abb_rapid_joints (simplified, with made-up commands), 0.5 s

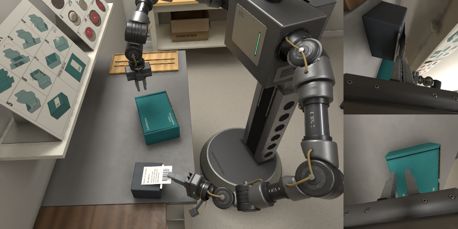R joints 105 13 -117 86 -67 16 77, 571 -132 159, 0 0 -100, -100 6 0, 20. L joints 47 61 -95 87 31 24 -22, 579 316 91, 67 -74 -9, 6 -6 100, 0. Torso joints 753. Base. Camera 677 764 943, -17 -65 -74, -95 32 -6
T_ROB_R: MoveAbsJ [104.6,12.7,-116.7,86.0,-67.5,15.9,76.6], v10, fine, tool0;
T_ROB_R: g_MoveTo 20.2;
T_ROB_L: MoveAbsJ [46.9,60.9,-94.8,87.3,30.7,24.5,-21.7], v10, fine, tool0;
T_ROB_L: g_MoveTo 0.2;
Set_torso [752.7];
Set_base [0.0,0.0,0.0];

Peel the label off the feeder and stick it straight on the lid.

T_ROB_R: MoveAbsJ [104.6,12.7,-116.7,86.1,-67.5,15.8,76.6], v10, fine, tool0;
T_ROB_L: MoveAbsJ [48.4,68.2,-95.1,106.1,28.0,13.6,-27.4], v200, fine, tool0;
T_ROB_L: g_MoveTo 0.0;
